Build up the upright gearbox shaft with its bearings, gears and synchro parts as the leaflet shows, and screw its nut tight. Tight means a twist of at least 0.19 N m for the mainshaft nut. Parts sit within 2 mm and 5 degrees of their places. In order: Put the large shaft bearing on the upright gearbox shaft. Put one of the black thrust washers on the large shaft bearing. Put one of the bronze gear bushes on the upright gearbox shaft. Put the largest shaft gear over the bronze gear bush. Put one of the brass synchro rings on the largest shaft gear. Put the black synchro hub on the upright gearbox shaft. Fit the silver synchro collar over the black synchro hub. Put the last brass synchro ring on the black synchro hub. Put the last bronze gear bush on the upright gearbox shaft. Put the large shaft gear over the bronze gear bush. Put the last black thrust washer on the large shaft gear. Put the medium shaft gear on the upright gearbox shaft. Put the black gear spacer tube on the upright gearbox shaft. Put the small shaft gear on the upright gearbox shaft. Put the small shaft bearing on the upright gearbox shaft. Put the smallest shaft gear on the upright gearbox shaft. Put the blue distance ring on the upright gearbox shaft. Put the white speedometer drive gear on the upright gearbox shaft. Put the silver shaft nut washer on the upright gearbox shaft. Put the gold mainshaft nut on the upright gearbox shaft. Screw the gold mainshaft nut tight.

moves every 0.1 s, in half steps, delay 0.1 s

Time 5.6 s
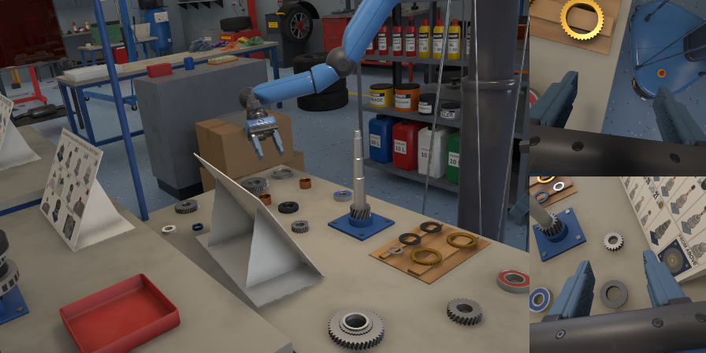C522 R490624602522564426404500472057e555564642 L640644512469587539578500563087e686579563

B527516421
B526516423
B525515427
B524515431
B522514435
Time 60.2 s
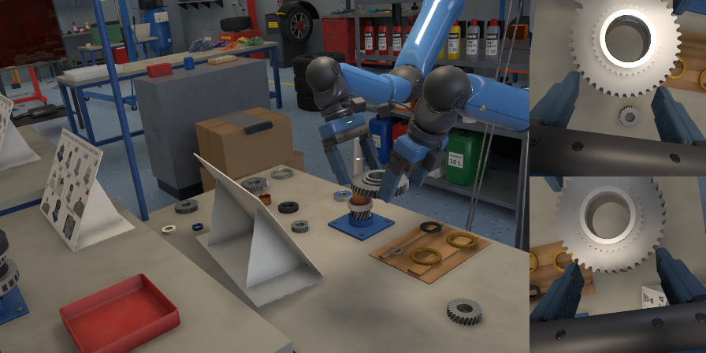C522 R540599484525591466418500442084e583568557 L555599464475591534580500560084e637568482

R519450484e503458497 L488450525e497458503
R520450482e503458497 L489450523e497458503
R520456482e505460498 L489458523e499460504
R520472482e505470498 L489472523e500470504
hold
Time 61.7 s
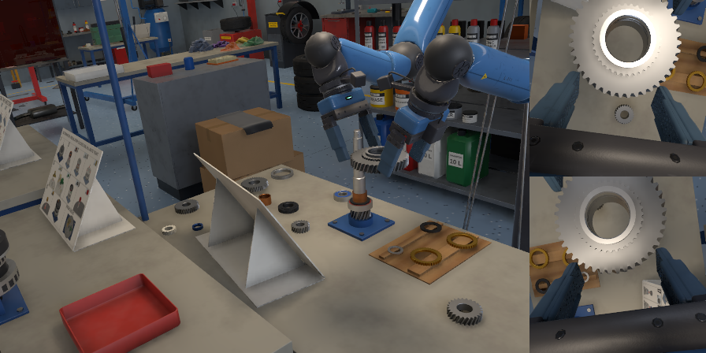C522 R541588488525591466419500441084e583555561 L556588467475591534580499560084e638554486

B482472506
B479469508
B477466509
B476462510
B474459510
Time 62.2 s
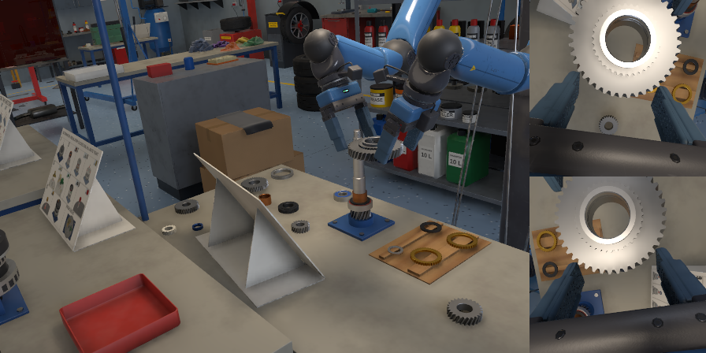C522 R542588505526591467421500439084e583555577 L558588485474591533578499563084e640554504

R519490486 B472458510
B471456511
B471454512
B471454512
B470455511
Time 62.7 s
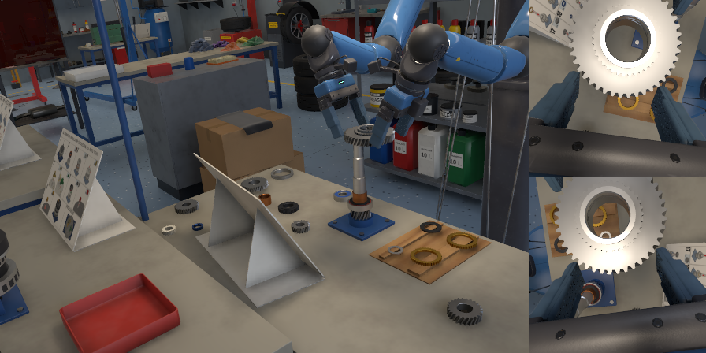C522 R543588528527591468423500436084e580555602 L560588509472591532575500566084e640554531

B470456511
B472457511
B473458511
B474460510
B476463509
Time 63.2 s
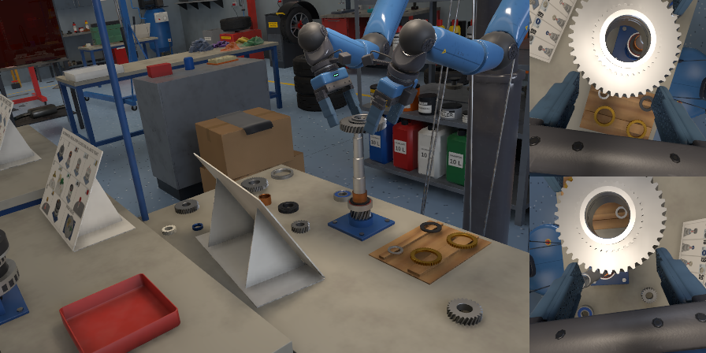C522 R543588552529591469426500433084e577555627 L561588533471591531572500569084e640554558

B478466508
B480470507
B483474507
B486478506
B489483504
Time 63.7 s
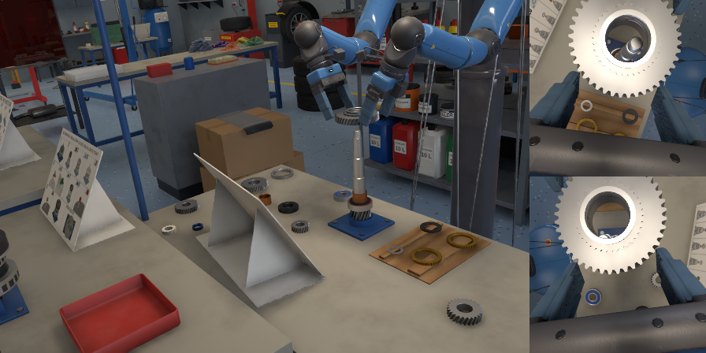C522 R543588568530590470428500430084e574555645 L561588550470591530570500571084e639554579

B492488503
B495493502
hold
hold
R523494481 L484494517
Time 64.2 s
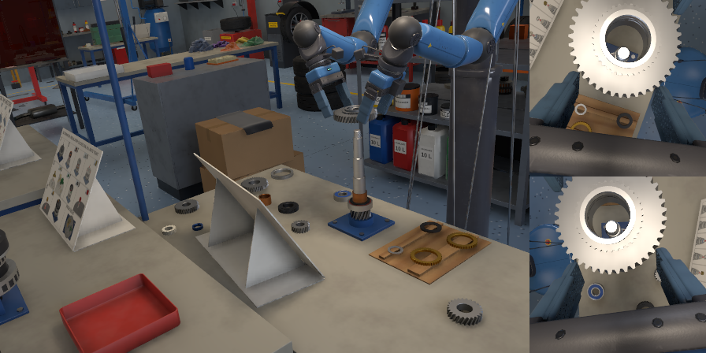C522 R542588573530590470429500430084e573555651 L560588555470591530570500572084e639554585

R522506483 L484504519
R523518485 L484516524
R527522487 L485520526
R531520487 L487520527
R530510484 L488510525
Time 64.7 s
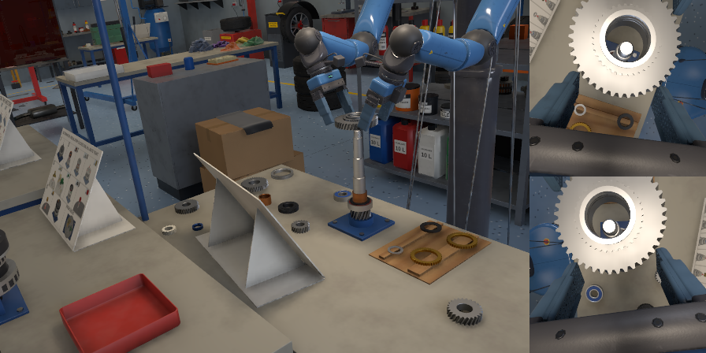C522 R543593572530591470429500430084e574556652 L561593554470591529570500572084e640555586

hold
hold
hold
R523496485 L481496527
R524502488 L480502529
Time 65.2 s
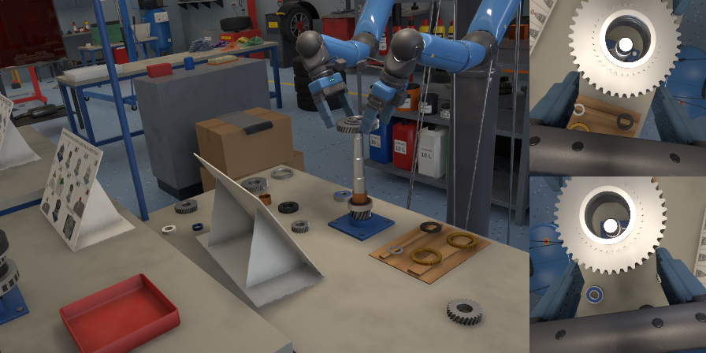C522 R543595572530591470429500430084e574556652 L562595554470591529570500572084e641556587

R524512488 L481514527
R524524484 L481524525
R526540484 L482540523
R524548482 L482550523
R524542482 L482544523
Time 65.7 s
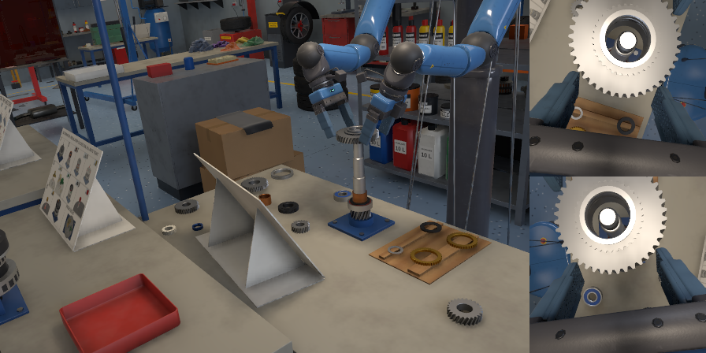C522 R543604573530591470429500430084e575558654 L561604555470591530570500572084e641557587

R524528484 L480528522
R524510484 L481508525
L481494525
hold
hold
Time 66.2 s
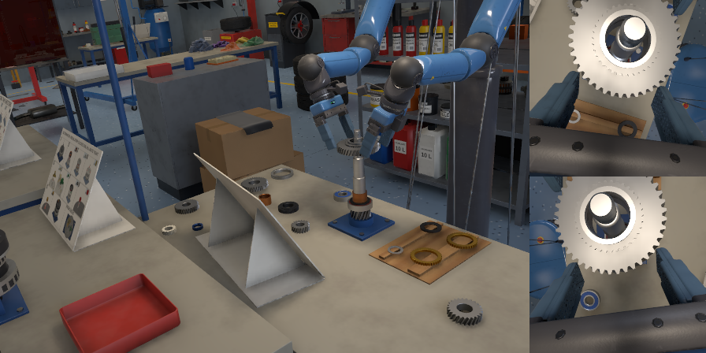C522 R543611573530591470429500430084e575558654 L561611555470591529570500572084e642558588

R524492482
R524500482e505508498 L480498522e497506503
R524512482e503520497 L480512522e497520503
R524526482e503534497 L480526522e497534503
R523536481e503540497 L480536522e497540503
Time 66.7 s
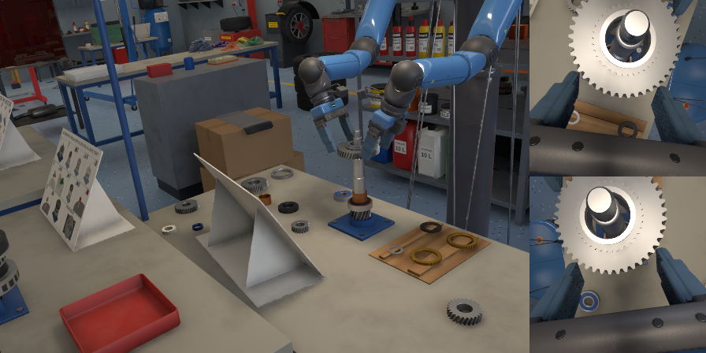C522 R543614573530591470429500430084e576560654 L562614555470591529570500572084e642560588

R523542481e503540497 L480540522e497540503
R523538481e503540497 L480538522e497538503
R524532482e503540497 L480532522e497540503
R524528482e503542497 L480528522e497540503
R524530482e503542497 L480530522e497540503
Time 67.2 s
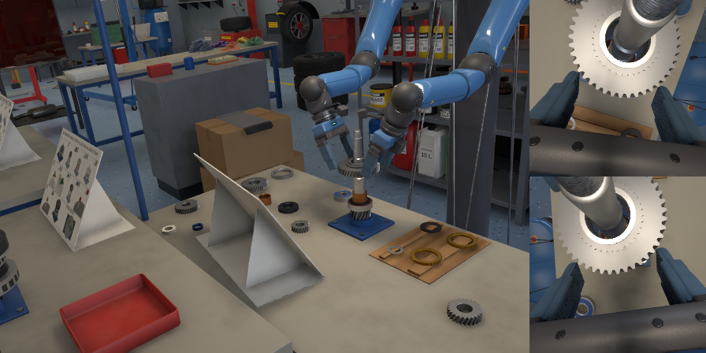C522 R543627573530591470429500430084e576572654 L561627555470591529570500572084e642572588

R524532482e503540497 L480532522e497540503
R524532482e503540497 L480532522e497540503
R524530482e503540497 L480530522e497540503
R524528482e503540497 L480528522e497540503
R524518482e503540497 L480518522505502509500e497540503
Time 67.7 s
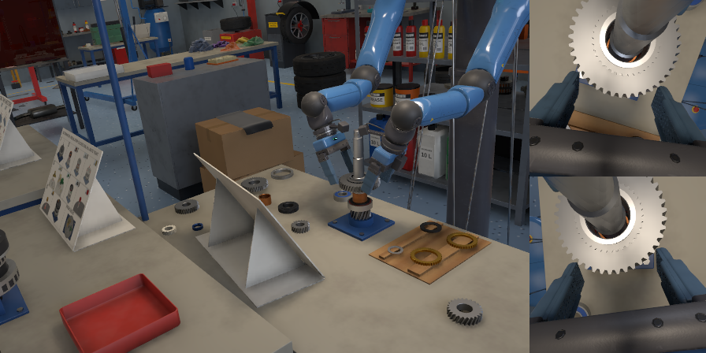C522 R543639573530591470429500430084e576583654 L561639555470591529570500572084e642583588

R524504482e503524497 L480504522e497526503
hold
L480488522
R524490484
hold
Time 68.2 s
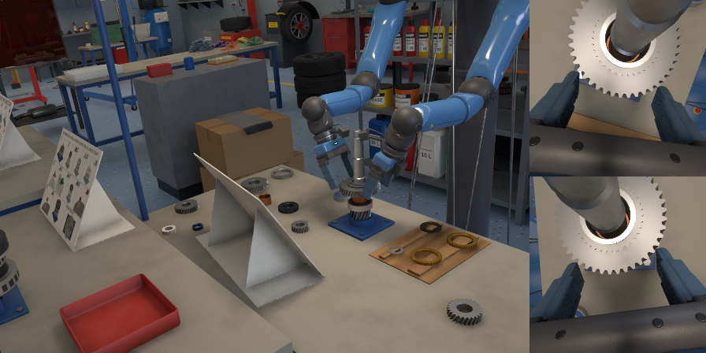C522 R543641573530591470429500430084e576589654 L561641555470591529570500572084e642589588

hold
R523496481 L480494522
R523498481 L480498522
R524500482 L480500522
R524500482 L480500522
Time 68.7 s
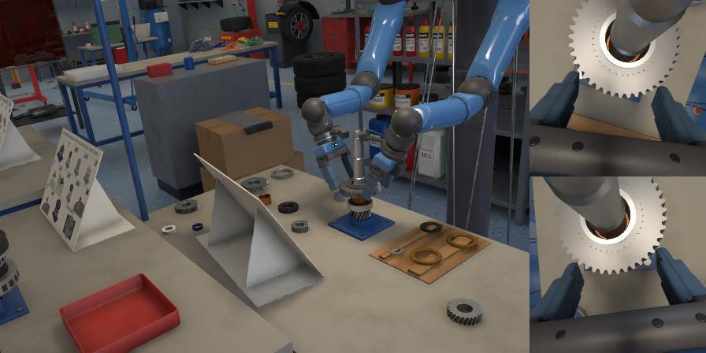C522 R543642573530591470429500430084e575589654 L561642555470591530570500572084e642589588

R524500482 L480500522
R523500481 L480500522
R523498481 L480498522
hold
hold
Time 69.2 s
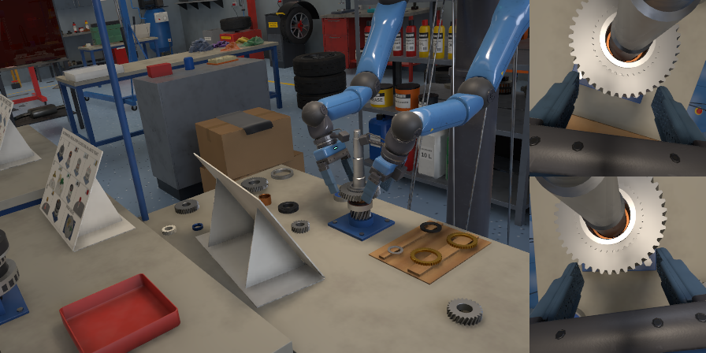C522 R543645573530591470429500430084e575589654 L561645555470591529570500572084e642589588

R524502482 L480504522
R524514482493498495500 L480516522
R523518481 L480518522
R521514480493498495500 L479514520507502509500
R523504481
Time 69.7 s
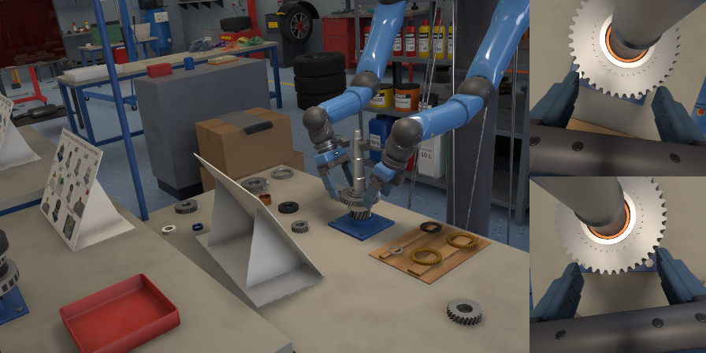C522 R543649573529591471429500430084e575588654 L561650555470591530570500572084e642588588

L480496522
hold
hold
R519496486493498495509 L486496518503502508509
R514496491 L490496513
R509496495 L494496509504502506500
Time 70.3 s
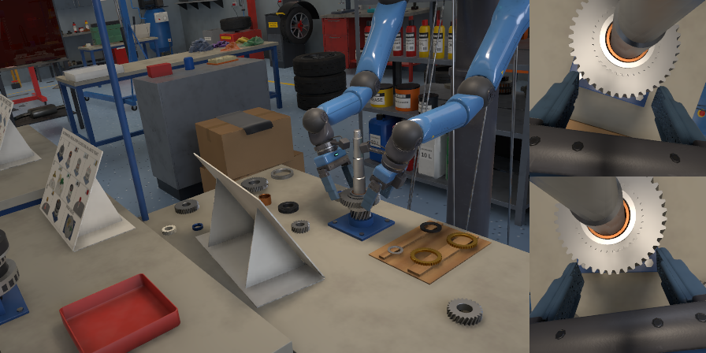C522 R543650573529591470429500430084e575588653 L561650555469590530570500572084e642588587

R504496501 L501496503
R498496506 L505496498
R494496509 L509496495
L509498495
hold
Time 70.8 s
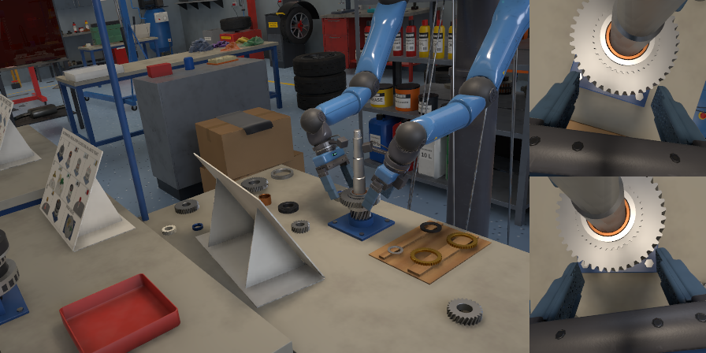C522 R543649574531590468429499429083e575589654 L562650555467589532571500571083e642588586

hold
R490490509 L510490491
R479480520501500498500 L521478480
R471470529501502498500 L529468471500498500500
R464462535500504500500 L537460461502496501508
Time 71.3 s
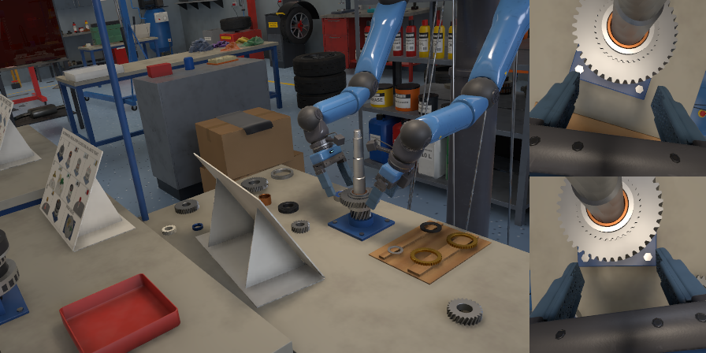C522 R540647576532589468429500429083e574589656 L565648552467589532570501571083e644589586

R455466536497512497500 L540454443506484502500
R448476538494522493500 L537456429507474505500
R447484535492530493500 L528464434505468509500
R449488531490532494500 L522476444505466509500
R454494529490534494500 L518486455506466511500
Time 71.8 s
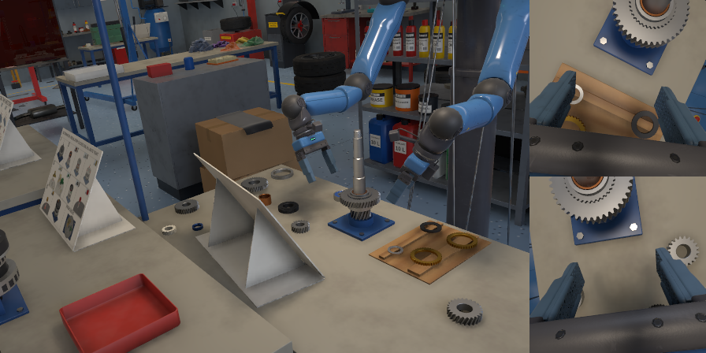C522 R528640586529587460419500442083e570591663 L574636536458586529556500583091e651589580

R461502523490534494500 L512492464506466513500
R467508517489534496500 L509496471504466512500
R472512510489534496500 L508500475504466512500
R476516507491534496500 L506506479504466512500
R478518506490534498500 L504510478501466513500
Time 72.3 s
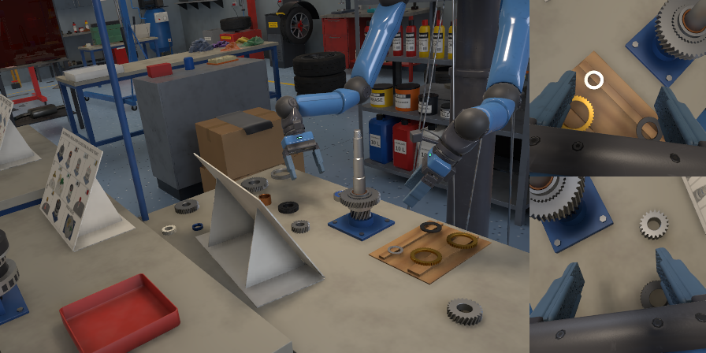C522 R517641592518580443404500471083e572596672 L577634526441579516526500596091e658594582

R477520508487534499500 L505514476501466513500
R475518509487534499500 L506518474499466513500
R475518509489534500500 L507524473497466512500
R472518510488534502500 L508532469498464510500
R470520512488536502500 L508540464499464508500
